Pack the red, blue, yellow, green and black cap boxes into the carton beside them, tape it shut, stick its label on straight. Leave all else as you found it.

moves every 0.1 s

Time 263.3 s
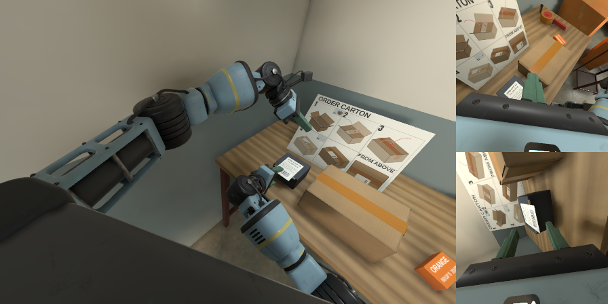C543 R546626350569542559468591473057e551615255 L565579360573564475468500405000e465549326

hold
hold
R500500501
R500499501 L500501500
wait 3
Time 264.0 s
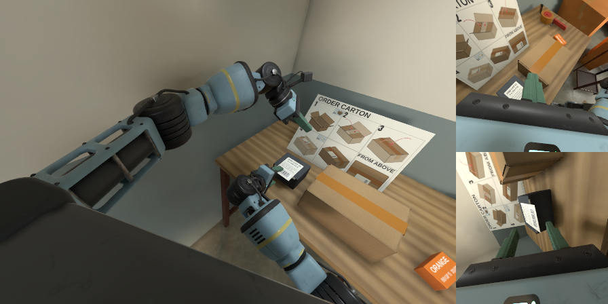C543 R546626350569542559468591473057e551614255 L565580360573564475468500405000e465549326

R507503506500499500500
R513507511500499500497
R516508513500499500500
R515507513500498500495
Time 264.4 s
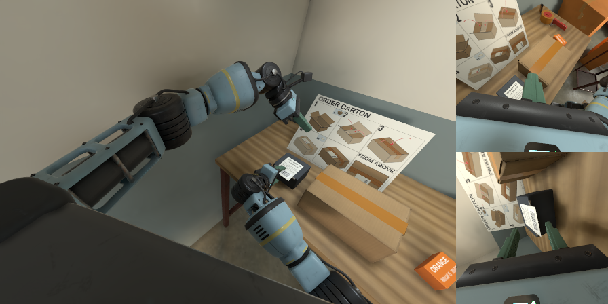C543 R549628353569542559468591472054e553614256 L565580360573564475468500405000e465549326

R512507511
R509506508
R505503505
R502501502
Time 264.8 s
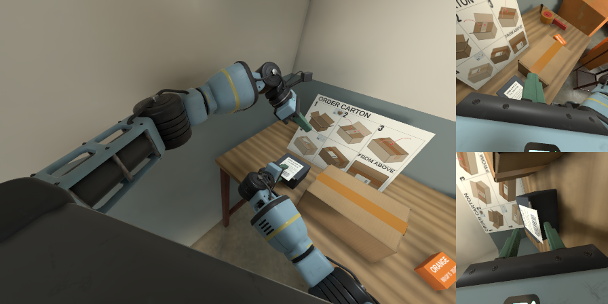C543 R554630358568542560469591472049e555613258 L565580360573564475468500405000e465549326

hold
R500500500500500500484
hold
hold
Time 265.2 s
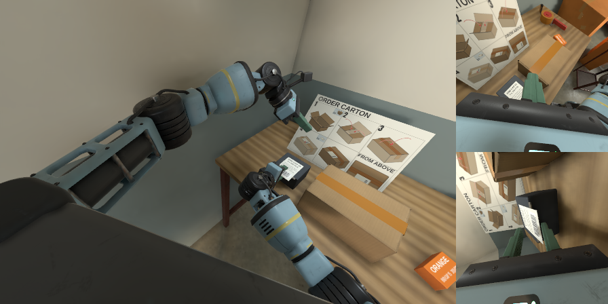C543 R554630358568542560469591472038e555613258 L565580360573564475468500405000e465549326

hold
R500500500500500500484
hold
hold
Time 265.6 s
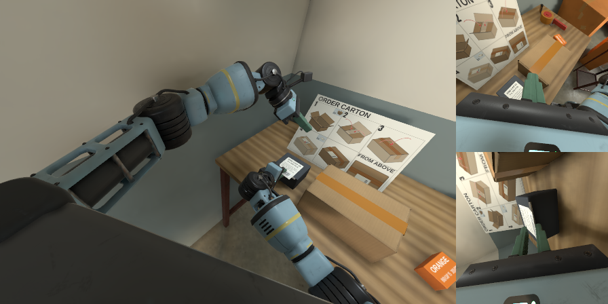C543 R554630358568542560469591472017e555613258 L565580360573564475468500405000e465549326

hold
R500500500500500500484
hold
hold
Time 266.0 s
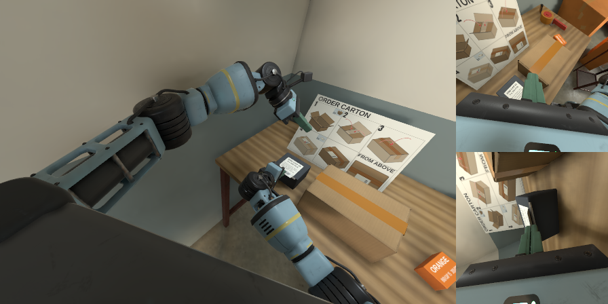C543 R554630358568542560468591472000e555613258 L565580360573564475468500405000e465549326

hold
hold
hold
R501480498499492500500e518503496 L482505499501505506500
R502460496498484500500 L463510497501510512500
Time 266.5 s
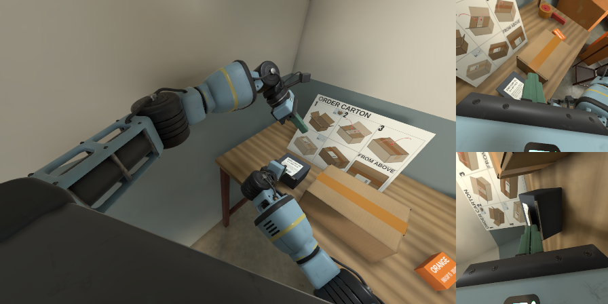C543 R555627358565543563469590470000e558613257 L562581360570567474465499406000e464548326

R505451493498481500500 L455512494501511514500
R510451491498481501500 L457516489501511513500
R515452490499481501500 L468520481500507508500
R517455490499482501500 L483523472500502502500
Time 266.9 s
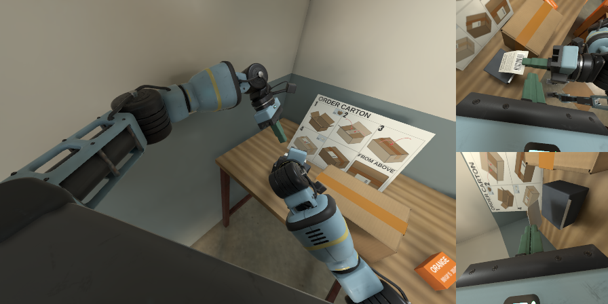C543 R560603353541545579480589460000e574614253 L544589353553578466453494412000e453548329

R517459489499482501500 L505519469500496495500
R518462487500482501500e542488492 L523512471499491489500
R519469485500481501500e543488487 L531508475498489486500
R519475485500481501500 L531506479498490487500
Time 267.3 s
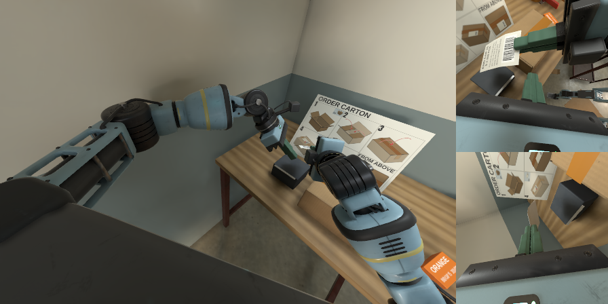C543 R566589348520545587490589456000e591609249 L551594342566570472462498407000e443555330

R516481484500481501500 L519503488499494492500
R514486483500482501500 L507500496
R513493482500482502500 L500499500500499499500
R511499482501481502500
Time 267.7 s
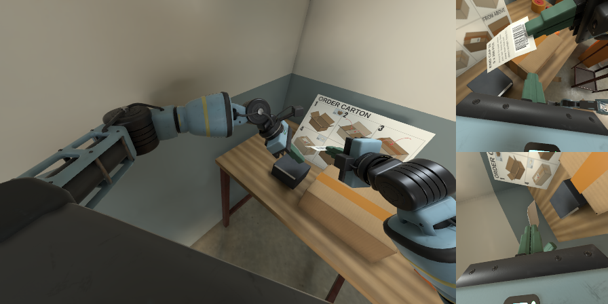C543 R574583339492545589502589455000e607604238 L556594339573564475468500405000e443558330

R508505482501481502500
R506509481502481501500
R504514480502481501500
R502517480502481501500e517490466
